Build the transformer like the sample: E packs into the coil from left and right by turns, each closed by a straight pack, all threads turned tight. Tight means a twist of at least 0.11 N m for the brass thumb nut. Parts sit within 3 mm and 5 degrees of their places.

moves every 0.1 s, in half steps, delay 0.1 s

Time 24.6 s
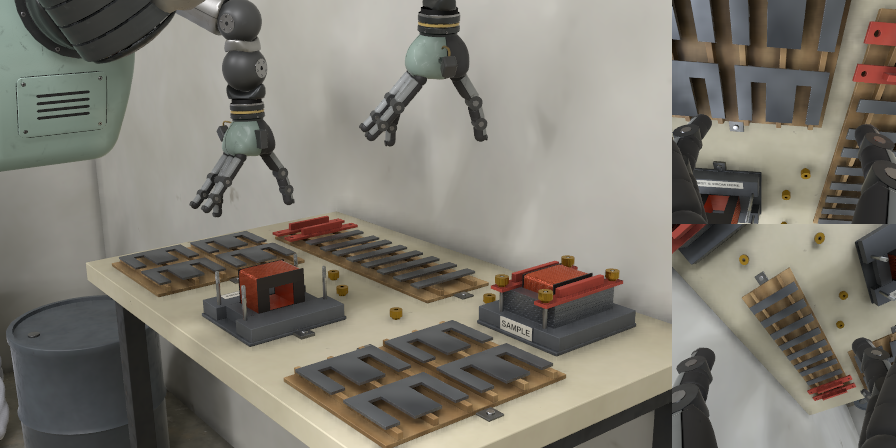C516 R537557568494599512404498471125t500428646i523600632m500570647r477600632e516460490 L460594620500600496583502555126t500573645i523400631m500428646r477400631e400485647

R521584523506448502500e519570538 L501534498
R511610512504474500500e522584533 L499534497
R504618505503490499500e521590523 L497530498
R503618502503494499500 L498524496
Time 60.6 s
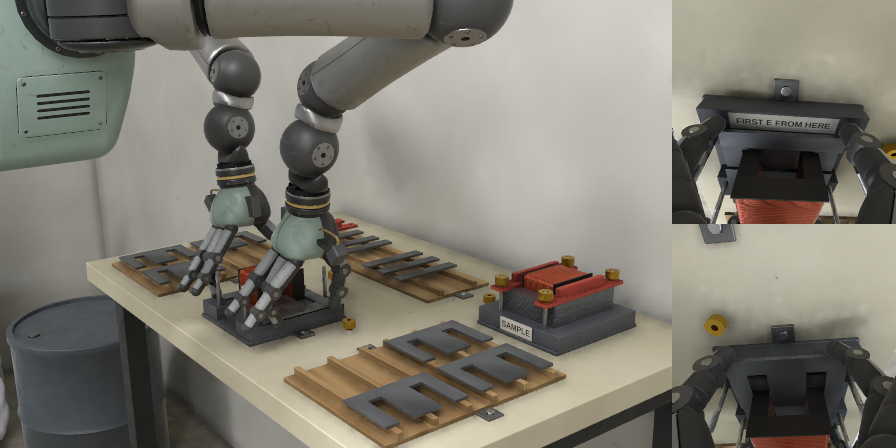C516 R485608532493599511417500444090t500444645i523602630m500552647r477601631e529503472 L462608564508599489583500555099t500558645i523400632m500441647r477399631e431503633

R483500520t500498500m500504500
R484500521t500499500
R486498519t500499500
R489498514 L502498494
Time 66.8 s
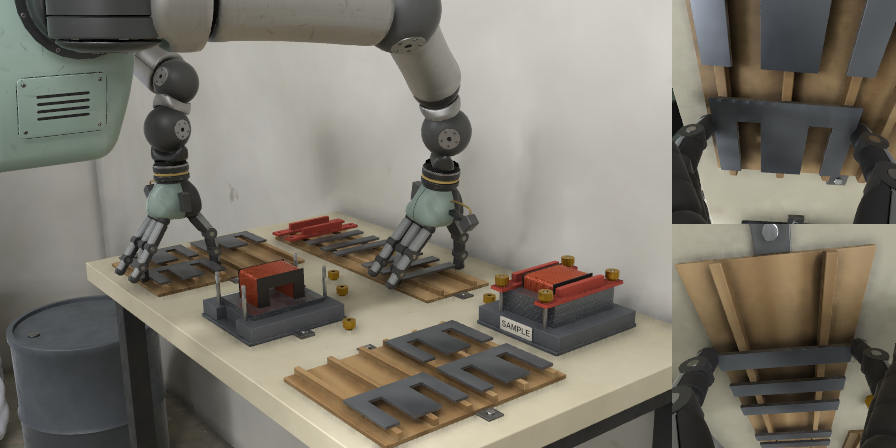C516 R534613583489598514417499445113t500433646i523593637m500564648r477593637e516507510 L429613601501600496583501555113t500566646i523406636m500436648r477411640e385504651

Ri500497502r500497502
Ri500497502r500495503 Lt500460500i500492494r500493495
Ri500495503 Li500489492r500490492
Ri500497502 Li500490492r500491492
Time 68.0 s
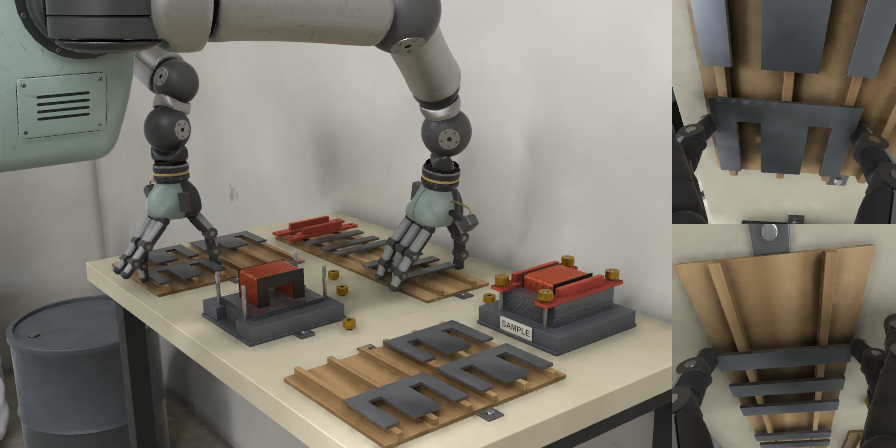C516 R534613583489598514417498445113t500433646i523586642m500564648r477578645e516507510 L429613601501600496583501555113t500566646i523401632m500436648r477397629e385504651

Ri500496502
hold
Ri500507495r500507497
Ri500517489r500517490
Ri500517488r500519489
Ri500512490r500517488
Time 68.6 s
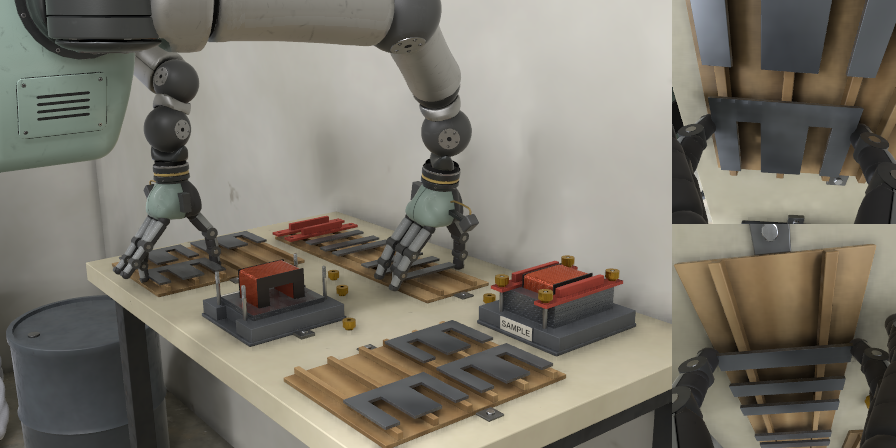C516 R534613583489598514417499445113t500433646i523595636m500564648r477588640e516507510 L429613601501600496583501555113t500566646i523401632m500436648r477397629e385504651

Rr500511491
Ri500506494
Rr500506494
hold
hold
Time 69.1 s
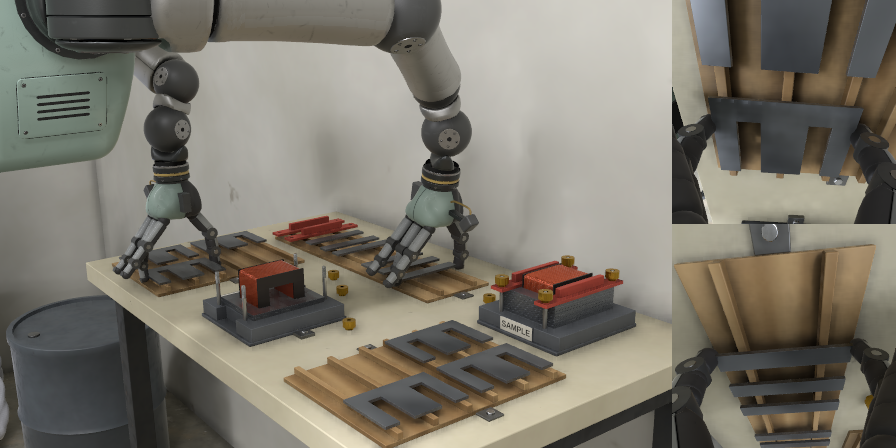C516 R534613583489598514417499445113t500433645i523600632m500564648r477600632e516507510 L429613601501600496583501555113t500566646i523401632m500436648r477397629e385504651

hold
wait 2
R498478496 L499490497
R495452492 L499480497
R488426481 L503468495
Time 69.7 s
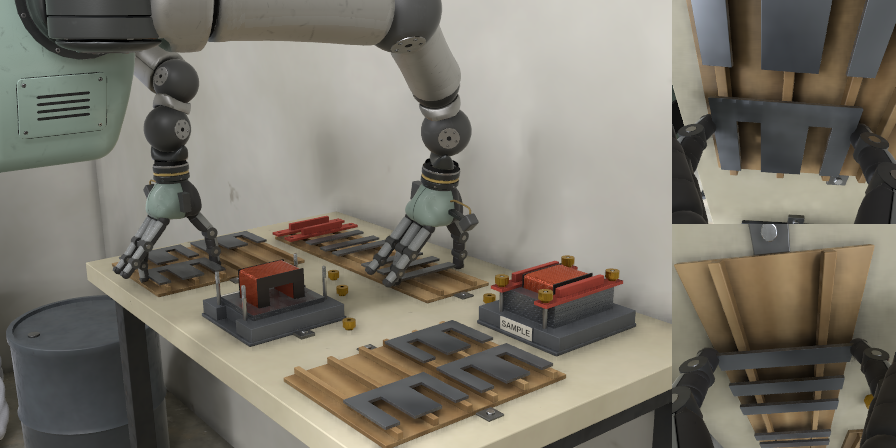C516 R534610583489598514416499445113t500433646i523600632m500564648r477600631e518504508 L429612601501600496583501555113t500566646i523401632m500436648r477397629e385503651

R476418463 L507460488
R459438437 L520460475498500499500
R446466414 L533472462497500498500
R442488404e528484411 L542484456497500498500e563490490
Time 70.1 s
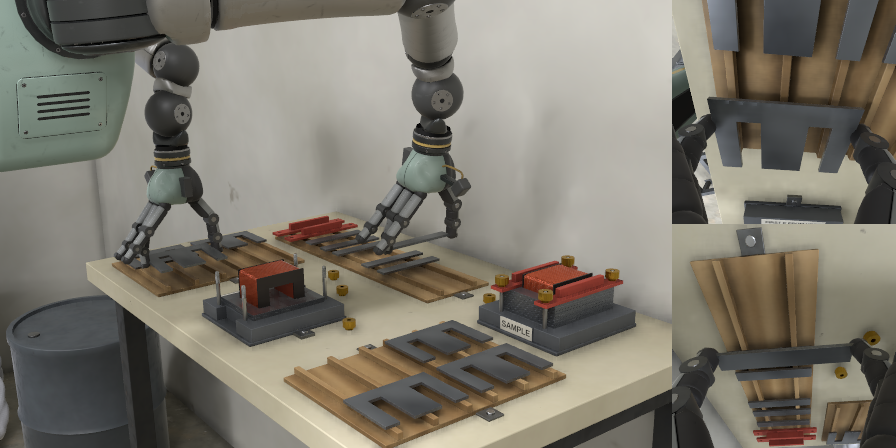C516 R528597573490598514416499445113t500433646i523600632m500564648r477600631e525495492 L432605598502600495583501555113t500566646i523401632m500436648r477397629e390500650

R440496403 L546492453495500497500
R436500406 L544496452495500497500
R435498405 L543498454495500497500
R435498405 L543496454495500497500
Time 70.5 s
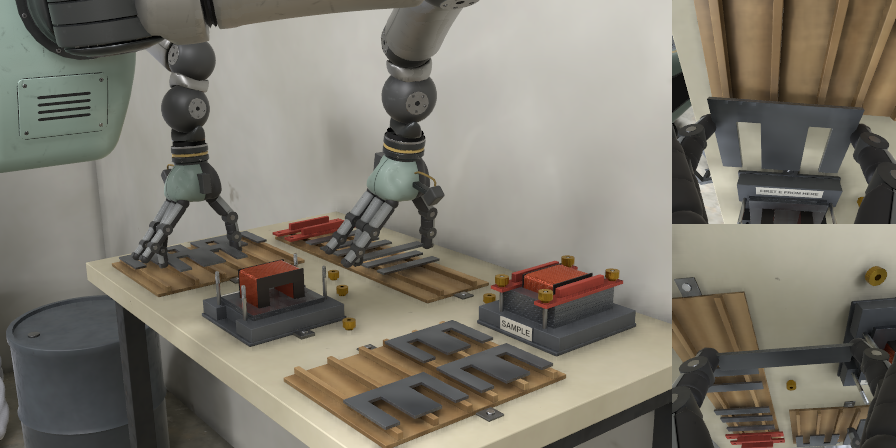C516 R515596553490598514416499445113t500433646i523600632m500564648r477600631e529494473 L442604588503600492583502555113t500566646i523401632m500436648r477397629e403500647

R436500403e503498424 L543496454494500494500
R436502406 L540498455494500494500
R437504408500498500500 L541498457495500497500
R441522413 L537500460497500498500
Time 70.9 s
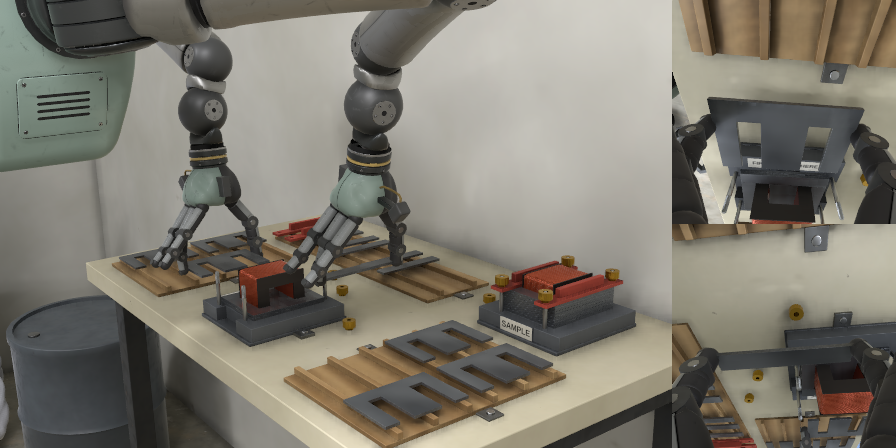C516 R501596533490598514417499445113t500433646i523600632m500564648r477600631e528494456 L452604578506599488583501555113t500566646i523401632m500436648r477397629e414502643

R450538429e496520469 L529502466497500498500e539504480
R463542465e501526491 L518504476
R473534497499500502500 L510506485
R485520509
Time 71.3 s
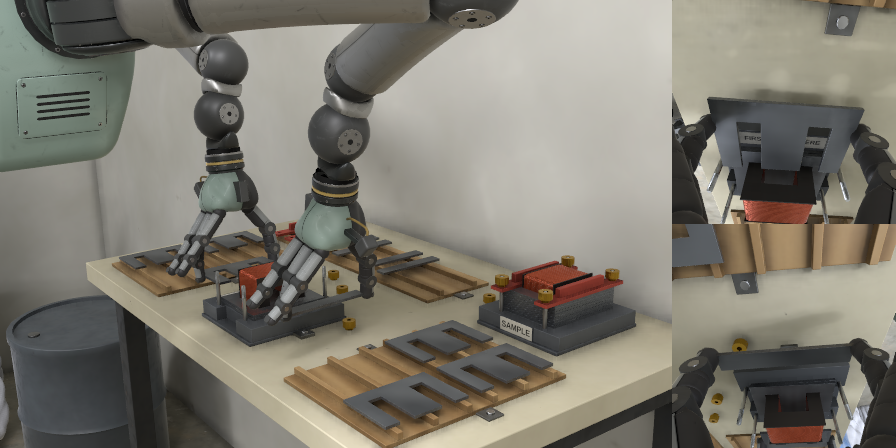C516 R492604521490598514417499444113t500433646i523600632m500564648r477600631e528500452 L458605571507599486583502555113t500566646i523401632m500436648r477397629e420503640

L500498500
hold
hold
hold
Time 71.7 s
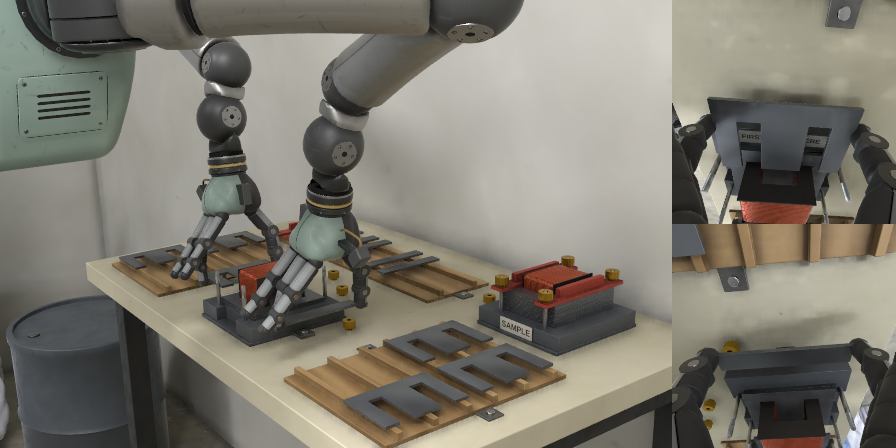C516 R491606522489598514417499444113t500433646i523600632m500564648r477600631e528501453 L458605571507599486583502555113t500566646i523401632m500436648r477397629e421503640

L498498499
R499498502
hold
hold
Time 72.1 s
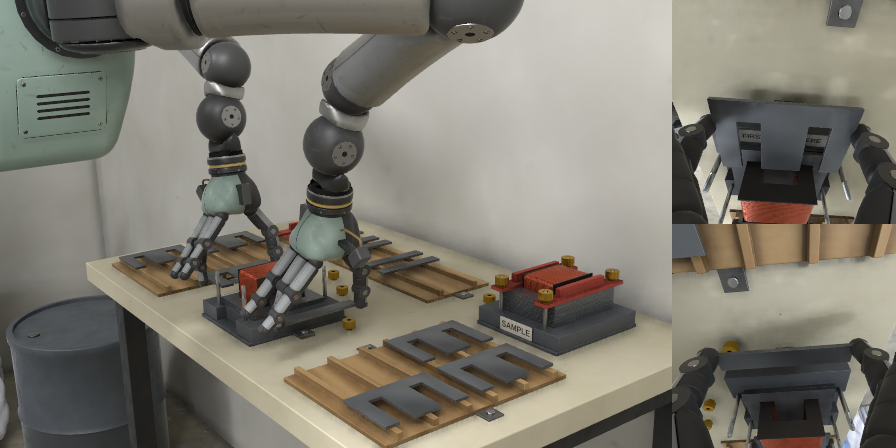C516 R491606522489598514417499444113t500433646i523600632m500564648r477600631e528501453 L458605571507599486583502555113t500566646i523401632m500436648r477397629e421503640

hold
R491500511 L500504493503500499500
R483500523502500501500 L504508486504502500500
R479500529 L507508485503502502500
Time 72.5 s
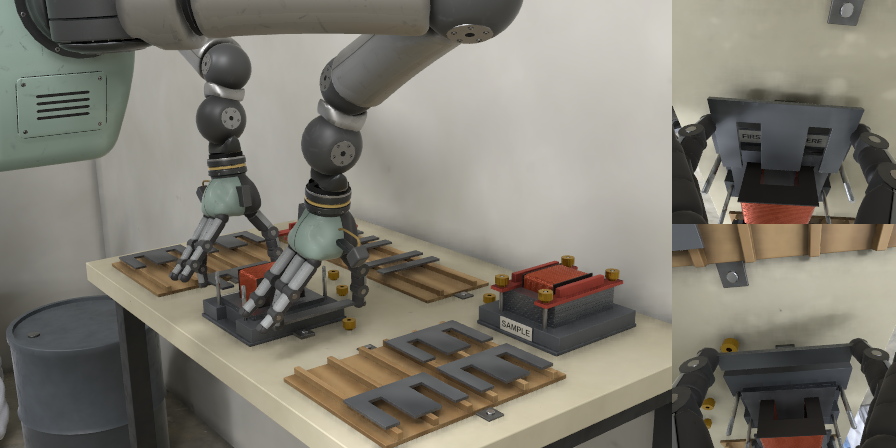C516 R489606525489598514417498444113t500433646i523600632m500564648r477600631e529501456 L459606570507599488584501555113t500566646i523401632m500436648r477397629e423504638

R479500529503500502500 L509504486
R476502530 L506500487
R476502530 L505498489
R476500530503500499500 L507498485
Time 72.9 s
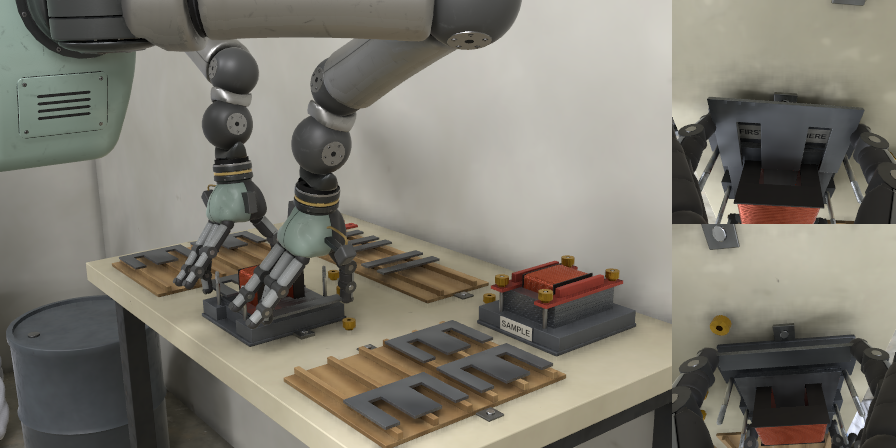C516 R485607531488598515417499444113t500433646i523600632m500564648r477600631e529503464 L461607567506599488584501555113t500566646i523401632m500436648r477397629e427505636

R477500528503500502500 L509498482
R480502525 L511498479
R483504523502500501500e501500529 L511498479
R488506516e501500522 L508500484
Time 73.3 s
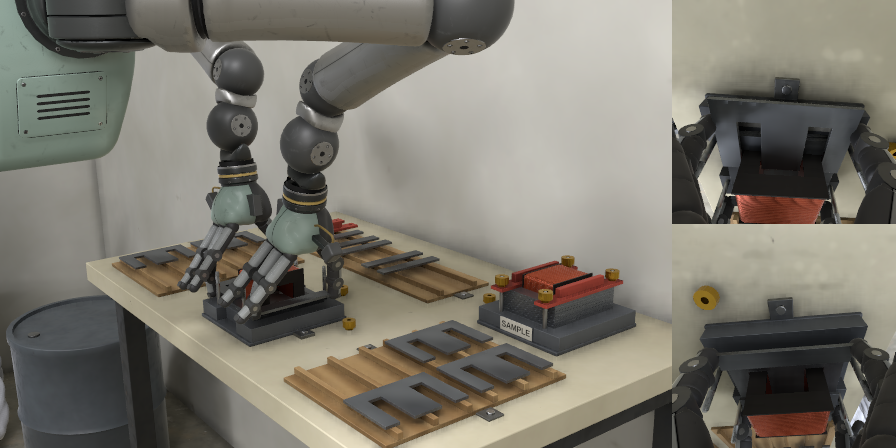C516 R481607537487598517417499444113t500433646i523600632m500564648r477600631e529504471 L463607563506599488584501555113t500566646i523401632m500436648r477397629e431506633

R492506509 L504502490
L502502494
hold
hold
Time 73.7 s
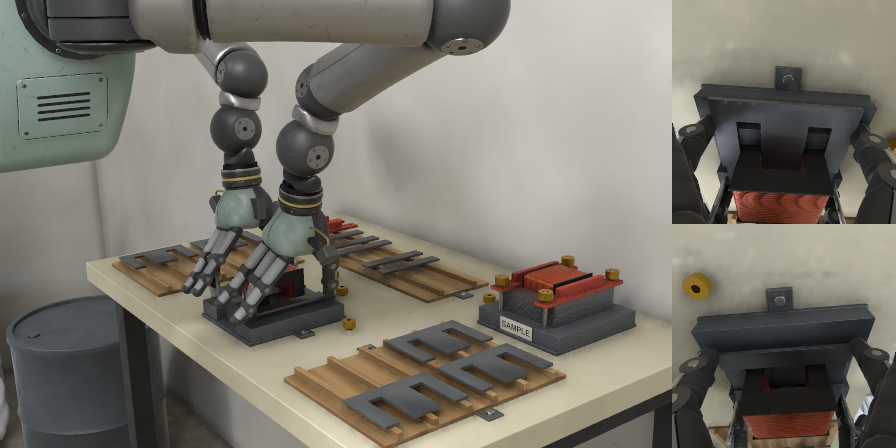C516 R480608539487598517417499444113t500433646i523600632m500564648r477601631e529505472 L464608562506599488584501555113t500566646i523401632m500436648r477397629e433507631

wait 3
L497498501
hold
L497498501
hold
hold
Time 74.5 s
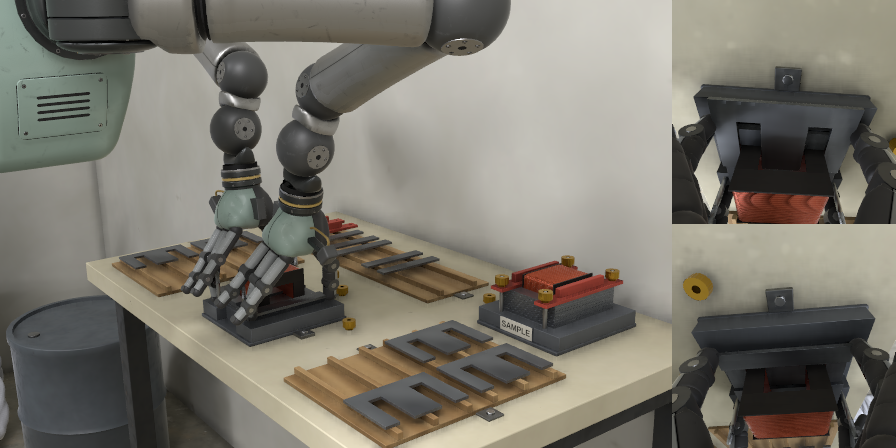C516 R480608538487598517417499444113t500433646i523600632m500564648r477601631e529505472 L464608562506599488584501555113t500566646i523401632m500436648r477397629e432507632

Rt500521503i500503498m500468502r500502499 Lt500480503i500497497m500532502
Rt500499500i500501500m500500501r500501500 Lt500499500i500499500m500500501
Rm500501500 Lt500501500m500499500
Ri500499501
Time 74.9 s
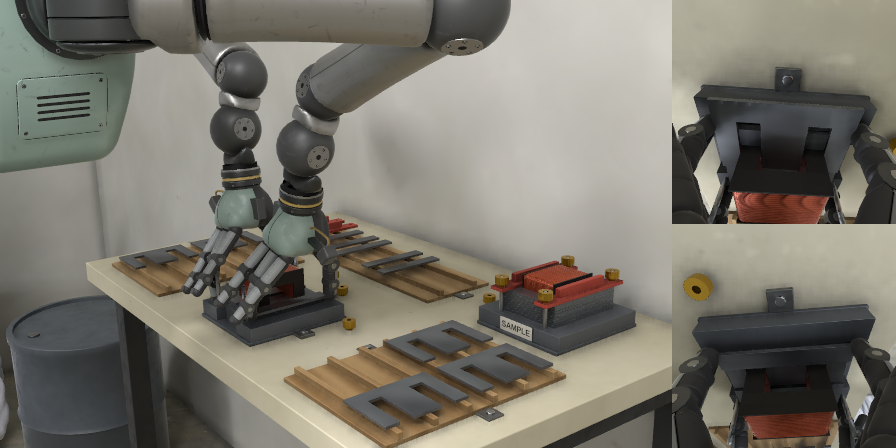C516 R480608539487598517417499444116t500432645i523601631m500566648r477602630e529505472 L464608562506599488584501555116t500567645i523401633m500434648r477397629e432507632

Rt500499500m500499500 Lt500501500i500501501m500501500
Rm500500501 Li500502502m500500501
Rt500495500m500504501 L498500499t500504500i500501501m500496501
Rt500493500i500501499m500506500 Lt500507500i500498498m500494500
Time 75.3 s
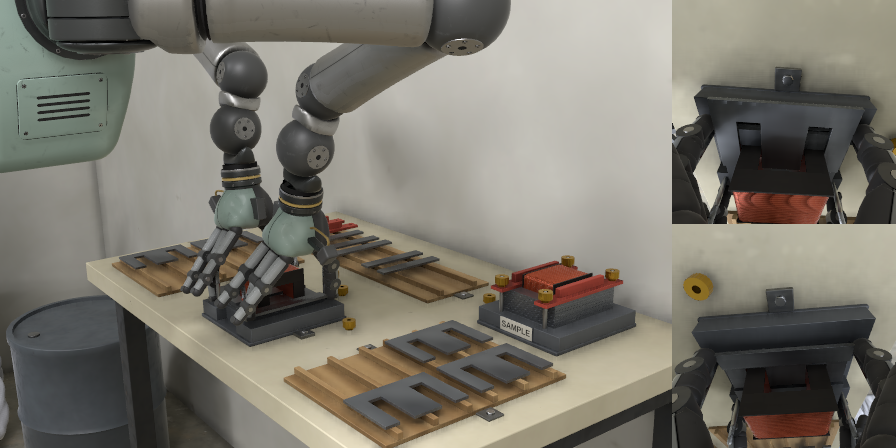C516 R480608539487598517417499444119t500430645i523600632m500568648r477600631e529505472 L464608562506599488584501555119t500569645i523402633m500432648r477397629e432507632

Rt500496500i500502498r500502498 Lt500505500i500496497
Rm500501499 Lt500501500m500498499
R499500497t500501500i500503497 L494498506i500496496m500501499
R502500494498500496500t500501500 L487498513
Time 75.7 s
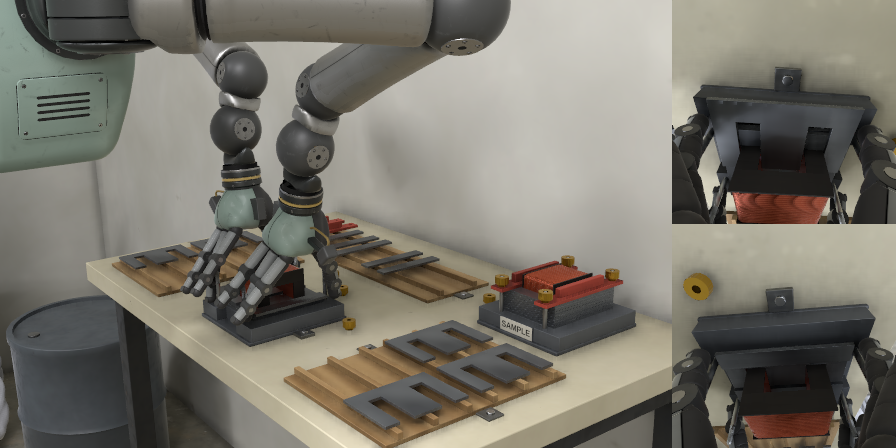C516 R480608538487598517417499444126t500426645i523599632m500572647r477600631e529505472 L464608562506599488584501555126t500574645i523399631m500427647r477397629e432507632

R505498489494500494500i500504496 L482498522501498498500
R506496487494500494500 L479496529
R506496487494500494500i500503498r500504496 L479496529e470492521
R505498489494500494500r500504496 L480498525e473488521
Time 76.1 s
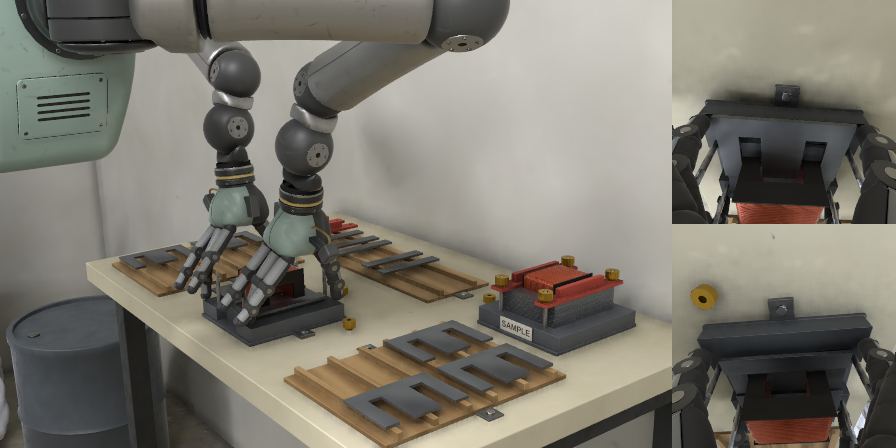C516 R482608536490599514417500444126t500427645i523600632m500572647r477600632e529503474 L461608567507599489583500555126t500574645i523398629m500428647r477397629e426506636

Ri500503497 L485498516499500497500
R499500494r500503498
Ri500501499 L497500501500500500500
R499498497 L499498497
